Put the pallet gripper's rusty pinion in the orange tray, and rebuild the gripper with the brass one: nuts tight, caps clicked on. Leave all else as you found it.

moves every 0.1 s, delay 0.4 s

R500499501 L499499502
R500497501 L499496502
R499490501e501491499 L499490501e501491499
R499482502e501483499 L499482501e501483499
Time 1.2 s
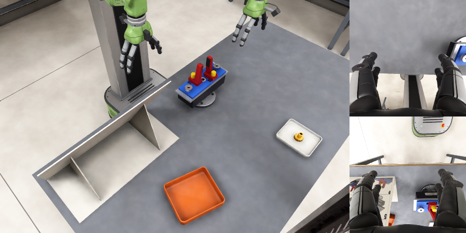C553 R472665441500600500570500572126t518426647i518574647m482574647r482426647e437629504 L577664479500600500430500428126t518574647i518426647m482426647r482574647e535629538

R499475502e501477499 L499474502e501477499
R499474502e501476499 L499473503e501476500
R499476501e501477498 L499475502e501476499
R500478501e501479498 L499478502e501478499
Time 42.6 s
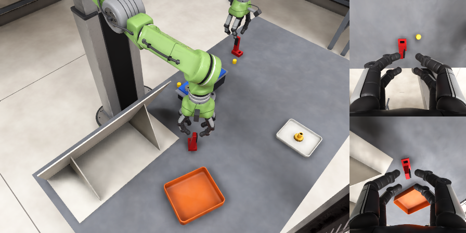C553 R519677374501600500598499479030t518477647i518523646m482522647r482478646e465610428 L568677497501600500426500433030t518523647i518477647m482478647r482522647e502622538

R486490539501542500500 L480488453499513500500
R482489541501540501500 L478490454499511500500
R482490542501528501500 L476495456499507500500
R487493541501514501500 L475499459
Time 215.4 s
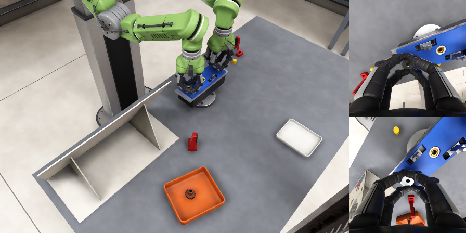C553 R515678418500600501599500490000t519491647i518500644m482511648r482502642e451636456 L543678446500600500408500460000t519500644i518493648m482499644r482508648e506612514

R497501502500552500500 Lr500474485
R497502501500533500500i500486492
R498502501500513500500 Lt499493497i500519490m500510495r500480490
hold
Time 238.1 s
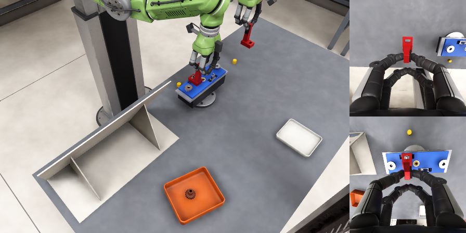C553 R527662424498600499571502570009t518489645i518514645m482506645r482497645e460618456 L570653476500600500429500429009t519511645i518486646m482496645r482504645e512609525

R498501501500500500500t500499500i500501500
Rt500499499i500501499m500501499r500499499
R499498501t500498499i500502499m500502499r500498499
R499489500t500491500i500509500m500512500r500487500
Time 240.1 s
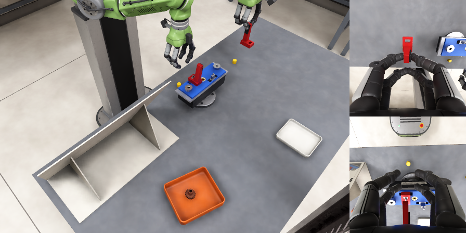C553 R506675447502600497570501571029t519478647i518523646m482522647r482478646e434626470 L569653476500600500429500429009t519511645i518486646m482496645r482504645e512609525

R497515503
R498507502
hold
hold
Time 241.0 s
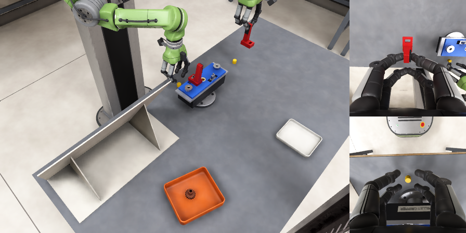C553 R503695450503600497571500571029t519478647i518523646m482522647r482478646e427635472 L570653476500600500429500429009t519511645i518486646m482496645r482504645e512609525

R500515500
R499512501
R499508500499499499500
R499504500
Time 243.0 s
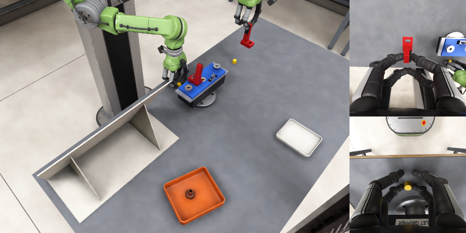C553 R504704450504600496570500571014t519486647i518516646m482516647r482485647e427637472 L570653476500600500429500429009t518511645i518486646m482496645r482504645e512609525

Rt500504500i500495500
Ri500494500
Rt500503498i500494497m500495498r500505498
Rt500511494i500484492m500484494r500516494
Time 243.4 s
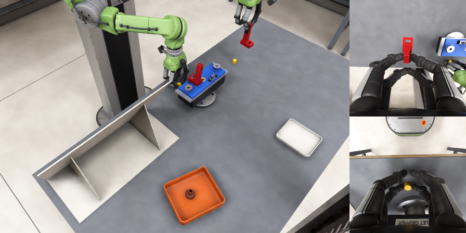C553 R504704450504600496570500571003t519493647i518512647m482516647r482484647e427637472 L570653476500600500429500429009t517511645i518486646m482496645r482504645e512609525

Rt500517490i500475485m500475488r500525488
Rt500519489i500473484m500472486r500528486
Ri500473484r500527486
hold
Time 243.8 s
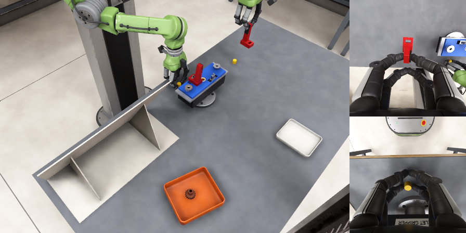C553 R504704450504600496570500571000t519496646i518508647m482515646r482485646e427637472 L570653476500600500429500429009t517511645i518486646m482496645r482504645e512609525

R499495501
R499488501
R499477500
R499466500
R499456500
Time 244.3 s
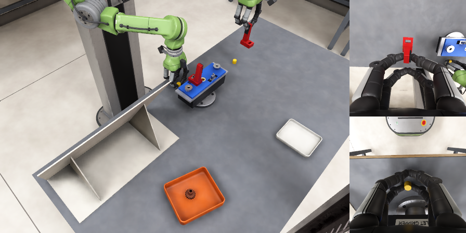C553 R504704450504600496570500571000t519497645i518507646m482514646r482486645e427637472 L570653476500600500429500429009t517511645i518486646m482496645r482504645e512609525

R500448500
R501447496
R503451489
R506463480
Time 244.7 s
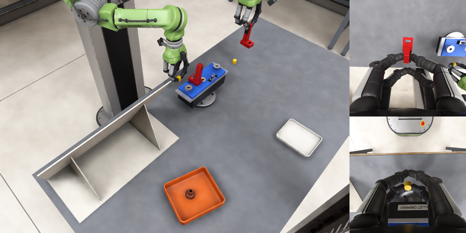C553 R504692450504600496570500571000t519497645i518507646m482513646r482486645e426635472 L570653476500600500429500429009t517511645i518486646m482496645r482504645e512609525

R510479472
R512492469500501501500
R514499472
R516502481500500500500
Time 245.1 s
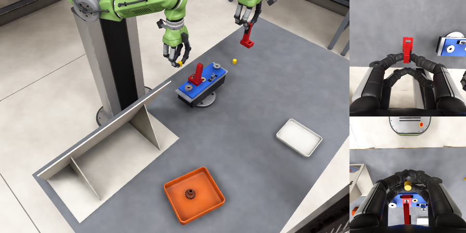C553 R505671446505600496570500571000t519497645i518507646m482513646r482486645e429629471 L570653476500600500429500429009t517511645i518486646m482496645r482504645e512609525

R518503493
R515505501
R508506503
R503505502
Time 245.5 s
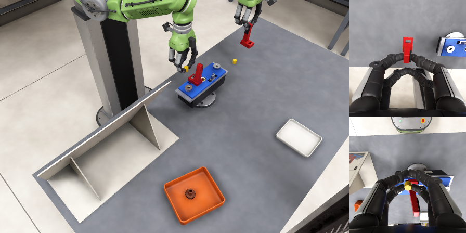C553 R511669434503600497571500571000t519497645i518507646m482513646r482486645e438626466 L570653476500600500429500429009t517511645i518486646m482496645r482504645e512609525

hold
hold
hold
hold
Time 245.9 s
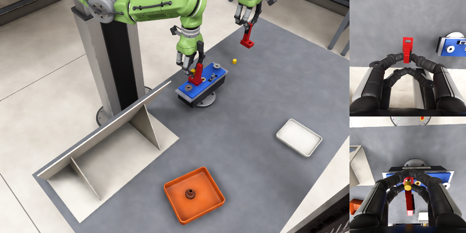C553 R516671434503600497570500571000t519497645i518507646m482513646r482486645e444626464 L570653476500600500429500429009t517511645i518486646m482496645r482504645e512609525

hold
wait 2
R499500501 Lt501469481i499547463
R499501500
R499501500
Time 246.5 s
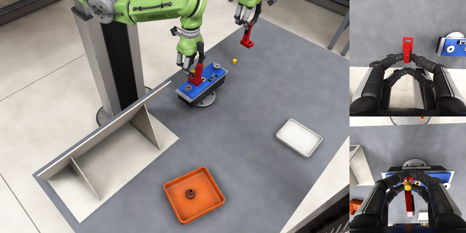C553 R516672434504600496570500571000t519497645i518507646m482513646r482486645e444626464 L570653476500600500429500429009t517511645i518486646m482496645r482504645e512609525

R499502500
R499502501
R499502501
R499502500
R499502500
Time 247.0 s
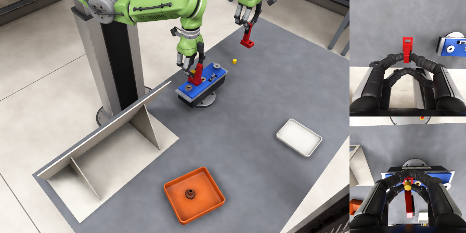C553 R516672434504600496570500571000t519497645i518507646m482513646r482486645e444626464 L570653476500600500429500429009t518511645i518486646m482496645r482504645e512609525

R499502500
R499503501
R498505501
R498506501
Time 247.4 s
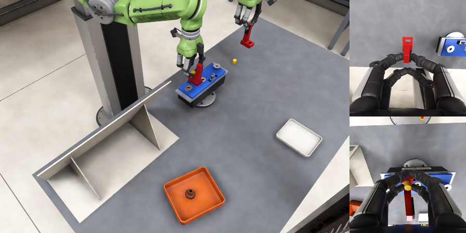C553 R517673434504600496570500571000t519497645i518507646m482513646r482486645e444627464 L570653476500600500429500429009t518511645i518486646m482496645r482504645e512609525

R499504500
hold
R498503501
hold
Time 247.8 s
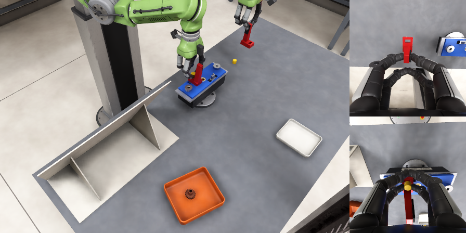C553 R517675434504600496570500571000t519497645i518507646m482513646r482486645e444627464 L570653476500600500429500429009t518511645i518486646m482496645r482504645e512609525

hold
R499500500500500500500
hold
hold
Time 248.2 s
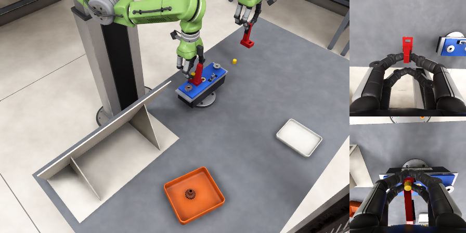C553 R517675434504600496570500571000t519497645i518507646m482513645r482486645e444628464 L570653476500600500429500429009t518511645i518486646m482496645r482504645e512609525

hold
R499499500500500500500 L499498500
hold
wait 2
R498502501t500517490i500475485m500475487r500525487
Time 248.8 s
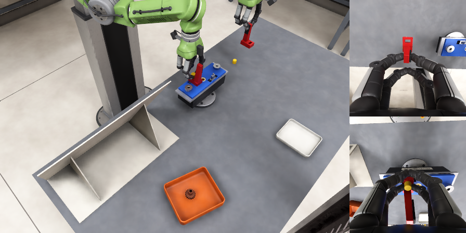C553 R517675433504600496570500571000t519497645i518507646m482513645r482486645e444628464 L570653476500600500429500429009t518511645i518486646m482496645r482504645e512609525

R498504501t500501497i500491494m500489495r500511495
R498503501501500501500t500474502i500520501m500516501r500484501
R498503501t500458501i500539501m500532501r500468501
Rt500462501i500539502m500536501r500465501 L499499500
R499498500m500522500r500478500 L498499500
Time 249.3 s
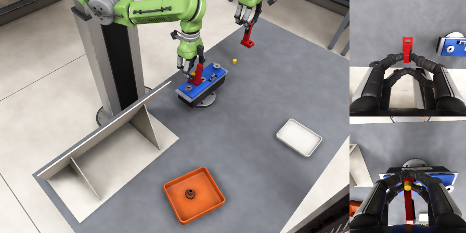C553 R517675433505600496570500571000t519497645i518507646m482513645r482486645e444628464 L570652476500600500429500429009t518511645i518486646m482496645r482504645e512608524

R499489501m500508500r500492500 L494499497
R498478502m500501500 L490500493
R496465503 L485500488500499500500
R494456504 L481500484500499499500
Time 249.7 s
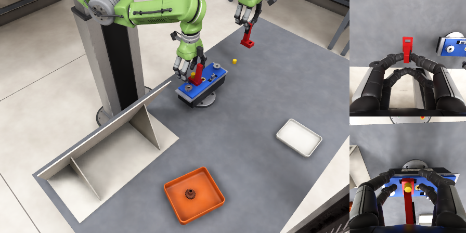C553 R516676434504600497570500571063t519459647i518538647m482540647r482460647e444628464 L570652476500600500429500429009t518511645i518486646m482496645r482504645e512609524

R494454504 L477500481
R493457502 L475500478500500499500
R488467495e496475499 L474500476501500499500
R481478486 L473500476
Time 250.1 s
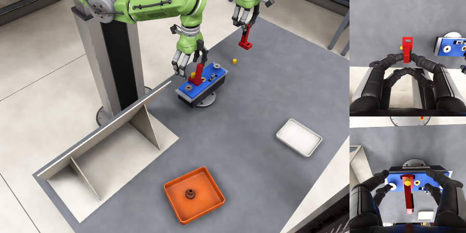C553 R516668434504600496570500571079t519452646i518547647m482548647r482452647e444625464 L566653473500600500430500429009t518511645i518486646m482496645r482504645e511609524

R474489476 L472500476500499499500
R468495468 L473500476500499498500
R463497463501500501500 L474500477
R462497462501500502500 L476500480500500499500
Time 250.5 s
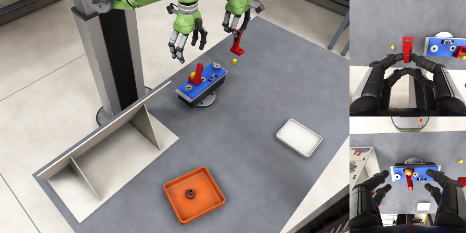C553 R513650434504600496570500571079t519452646i518547646m482548647r482452647e443615464 L556653464502600501430502428009t518511645i518486646m482496645r482504645e508610521

R461497462e492497492 L480499483
R461498463500500502500e493499491 L484500487
R462498465501500502500e495498490 L488499490
R463497467501500502500e496496489 L491499492500500499500
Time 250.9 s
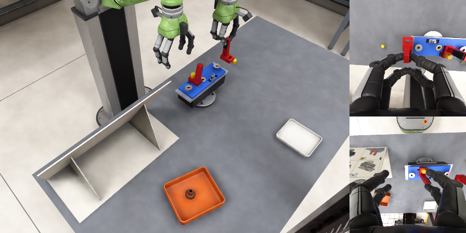C553 R500647422504600498570499571079t519452646i518547646m482548647r482452647e437612463 L545654454504600503431505428009t518511645i518486646m482496645r482504645e505611517

R468497472e496495491 L493499494
R474498478e498497492 L494499497
R482498485499500502500e499500493 L496499499
R488499491
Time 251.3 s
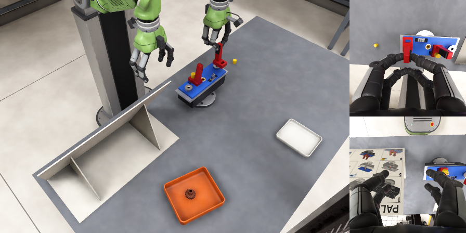C553 R483646406502600499570499571079t519452646i518547646m482548647r482452647e433611459 L538654447505600503431505428009t518511645i518486646m482496645r482504645e504611513

R494499496
hold
R500499502500500500500
R500499502
